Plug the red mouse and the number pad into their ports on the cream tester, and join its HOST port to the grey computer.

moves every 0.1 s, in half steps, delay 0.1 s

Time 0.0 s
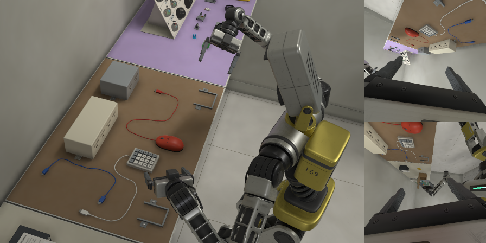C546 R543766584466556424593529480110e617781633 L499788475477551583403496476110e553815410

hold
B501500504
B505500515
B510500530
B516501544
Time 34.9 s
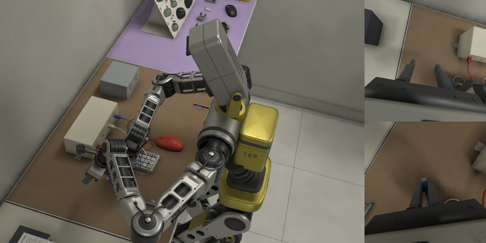C546 R452841516459589480457500590015e498796597 L434817491455588516532498595050e486775415

R527450615500524498500
R528464623500526498500
R530472627500526498500
R530480629502526498500e558494595
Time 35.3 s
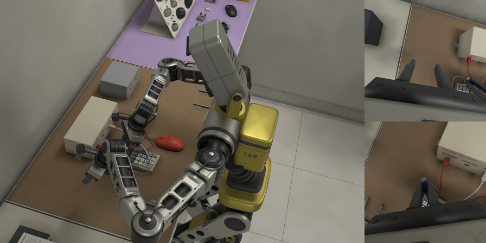C546 R459830544456589488475501597015e505792618 L434817491455588517532498595050e486775415

R528486629502524500500e568496591
R528492629500524500500e578494586
R528498629500524498500e588494584
R526502629500524498500
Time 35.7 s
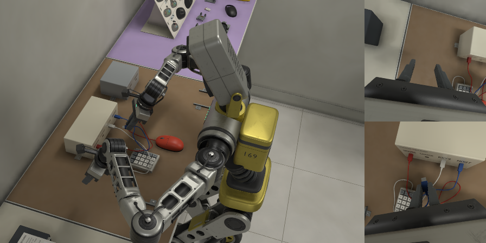C546 R465828568455589495491501600015e522791637 L434817491455588517532498595050e486775415

R524504629500524500500
R522510629500524500500
R520514629500524500500
R518522627502526498500
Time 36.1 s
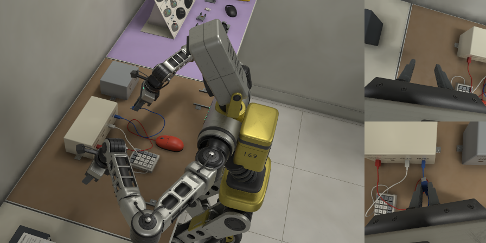C546 R470829595455589503508501600015e544789649 L434817491455588517532498595050e486775415

R514528627502528500500
R506538622500524500500
R497548612500518500500
R488552581500510500500
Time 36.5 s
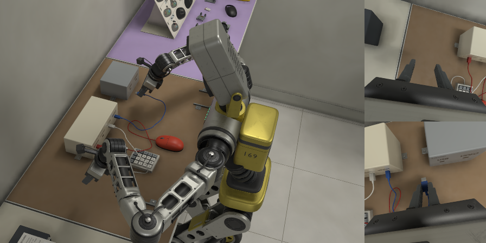C546 R472836622457589511526501596015e559787653 L434817491455588516532498595050e486775415

R482546547
R487528519
hold
R500500500
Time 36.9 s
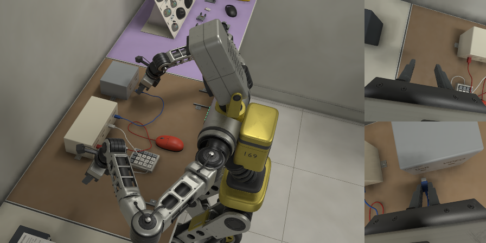C546 R469844631457589512529501596015e559789652 L434817491455588516532498595050e486775415

hold
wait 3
R492500504
R482498511502502500500
R478498511
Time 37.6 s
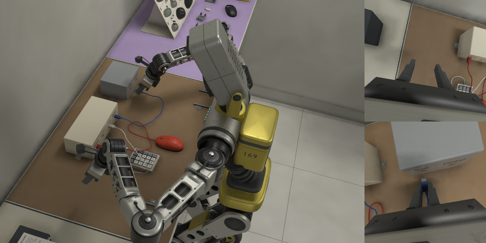C546 R469844632457589512529501596015e558789652 L434817491455588516532498595050e486775415

R478500507
R476500507
R474500507500500502500
R478500507
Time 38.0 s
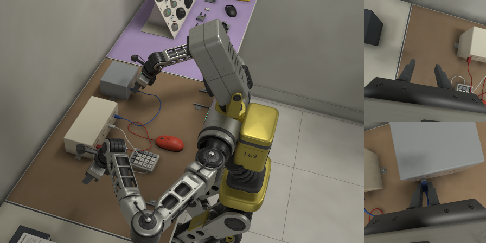C546 R465844633458590513530500595015e555790651 L434817491455588516532498595050e486775415

hold
hold
hold
R480500507502500506500
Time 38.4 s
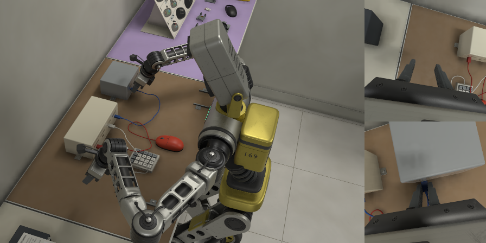C546 R464844634458590513530500595015e554790651 L434817491455588516532498595050e486775415

R474500507
R476500507
R478500507
R490500502500500506500
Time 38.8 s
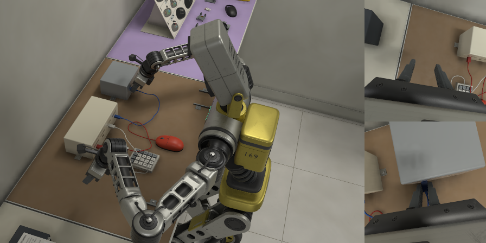C546 R463844634458590513530500595015e553790651 L435817491455588517532498595050e486775415

R502500500500500504500
R504500498500500502500
R504500498
hold
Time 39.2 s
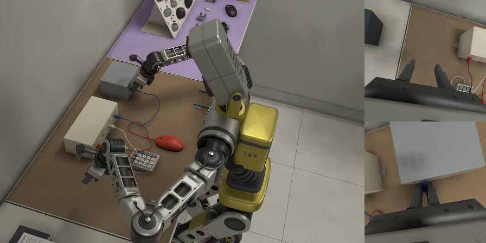C546 R463844634457589514530500595015e554790652 L434817491455588516532498595050e486775415

hold
R504500498500500500519
hold
hold
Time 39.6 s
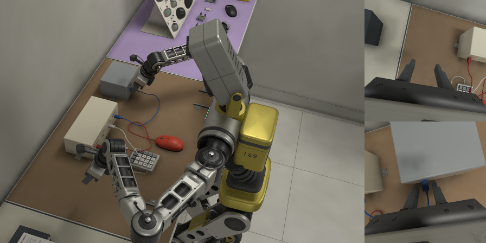C546 R464844634457589514530500595034e555790652 L434817491455588516532498595050e486775415

hold
R506490498
R516468495
R532444491
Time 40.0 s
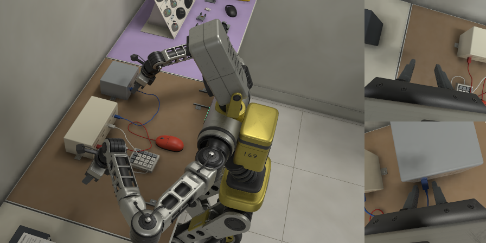C546 R465841633457589514530500595034e556789652 L434817491455588516532498595050e486775415

R551426486
R567420479500500498526
R581424474
R577438476
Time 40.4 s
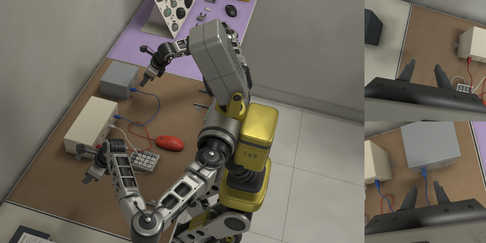C546 R481823628457589514530500595060e567782654 L434817491455588516532498595050e486775415

R559454483
R535474488
R514490495
hold
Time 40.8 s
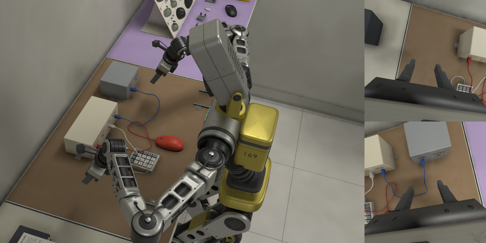C546 R488818626457589514530500595060e574779654 L434817491455588516532498595050e486775415

R500500500
hold
hold
hold
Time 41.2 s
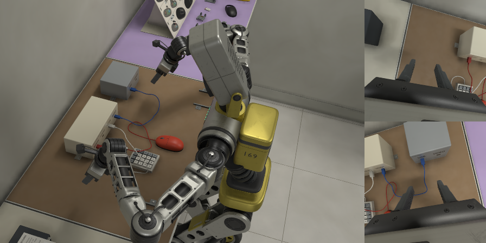C546 R488818626457589514530500595060e573779654 L434817491455588516532498595050e486775415

hold
hold
hold
hold
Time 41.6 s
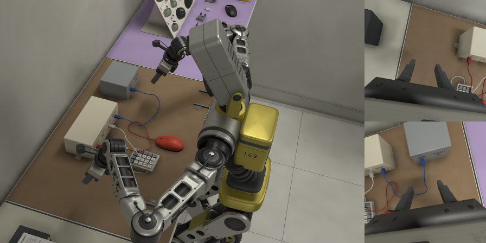C546 R488818626457589514530500595060e573779654 L434817491455588516532498595050e486775415

done
